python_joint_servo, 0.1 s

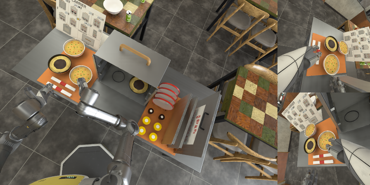R joints 38 23 -34 125 35 -88 139, 614 14 232, 19 91 -36, 62 -40 -68, 38, tips 30 104 101, 29 155 105, 5 162 115, -19 156 105. L joints 31 21 -33 133 15 -102 154, 603 63 233, 55 -75 -36, -40 -62 68, 39, tips 30 -104 101, 29 -155 105, 4 -166 110, -19 -157 105. Torso joints 750. Base. Camera 271 -245 1077, 32 -18 -93, -6 -98 17
right.servo_j([0.659, 0.408, -0.589, 2.178, 0.609, -1.539, 2.431])
right.gripper.move(0.038)
right.move_thumb(0.030, 0.104, 0.101)
right.move_index(0.029, 0.155, 0.105)
right.move_middle(0.005, 0.162, 0.115)
right.move_ring(-0.019, 0.156, 0.105)
left.servo_j([0.545, 0.366, -0.584, 2.325, 0.256, -1.787, 2.690])
left.gripper.move(0.039)
left.move_thumb(0.030, -0.104, 0.101)
left.move_index(0.029, -0.155, 0.105)
left.move_middle(0.004, -0.166, 0.110)
left.move_ring(-0.019, -0.157, 0.105)
torso.move(0.750)
base.move(0.000, 0.000, 0.000)

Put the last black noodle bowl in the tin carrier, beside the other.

right.servo_j([0.722, 0.361, -0.600, 2.023, 0.594, -1.479, 2.404])
right.move_thumb(0.030, 0.105, 0.101)
right.move_index(0.029, 0.154, 0.105)
right.move_middle(0.005, 0.166, 0.110)
right.move_ring(-0.019, 0.156, 0.106)
left.servo_j([0.564, 0.406, -0.518, 2.216, 0.330, -1.682, 2.629])
left.move_thumb(0.030, -0.105, 0.101)
left.move_middle(0.005, -0.165, 0.111)
left.move_ring(-0.019, -0.156, 0.106)
